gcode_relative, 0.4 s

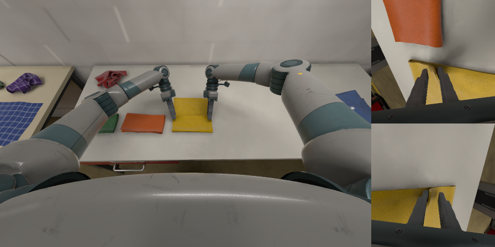R 537 -147 852, -57 1 -82, -82 2 57, 24. L 540 72 851, -56 -23 -80, 82 -2 -57, 24. Base. Head 0 62. Camera 122 0 1547, 47 0 -89, 0 -100 0

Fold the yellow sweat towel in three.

T1 G91 G1 X7.5 Y-0.1 Z3.9
T2 G91 G1 X6.9 Y2.5 Z3.4
